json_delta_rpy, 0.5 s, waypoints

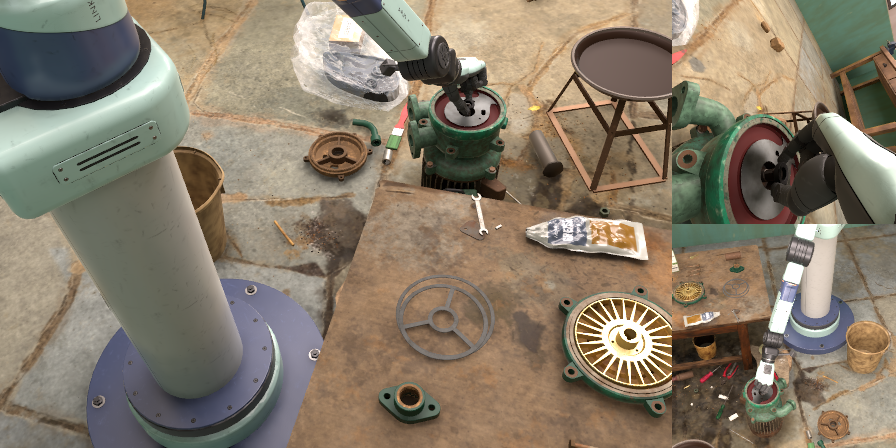R 716 81 314, 25 -23 -94, 86 50 11, 12, tips 10 26 124, 16 61 124, 7 45 63, -10 43 56, -22 42 51. Camera -54 -648 1187, 32 55 -77, 82 -57 -6

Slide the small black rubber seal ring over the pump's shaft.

{"arm": {"position": {"x": -2.3, "y": -2.1, "z": 1.5}, "rotation": {"roll": 0.2, "pitch": 0.1, "yaw": 0.0}, "grip": 0.00, "thumb": {"thumb_x": 7.6, "thumb_y": 17.8, "thumb_z": -3.9}, "index": {"index_x": 1.8, "index_y": -13.9, "index_z": -4.6}, "middle": {"middle_x": -0.1, "middle_y": 0.2, "middle_z": 0.6}, "ring": {"ring_x": -0.1, "ring_y": -0.1, "ring_z": 0.1}, "little": {"little_x": 1.2, "little_y": -0.5, "little_z": 0.7}}}
